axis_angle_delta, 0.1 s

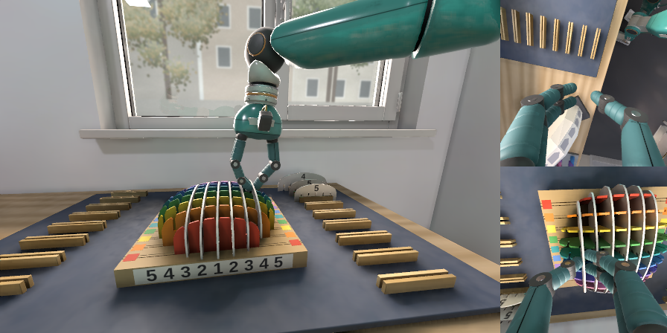R 523 84 117, -3 9 -100, -34 94 9, 1, tips 0 -9 146, 12 8 147, -12 9 147. L 244 477 259, 5 2 -100, -90 -44 -6, 20, tips 0 19 145, 12 -18 147, -12 -18 147. Base. Head 12 12. Camera 189 19 220, 96 20 -21, 21 -98 0

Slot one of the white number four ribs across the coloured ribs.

right position: 0.0 0.0 0.0; gripper: 0.5; thumb: 0.0 -0.3 0.0; index: 0.0 0.2 0.0; middle: 0.0 0.3 0.0
left gripper: 2.0; thumb: 0.0 0.0 0.0; index: 0.0 0.0 0.0; middle: 0.0 0.0 0.0
base: 0.0 0.0 0.0
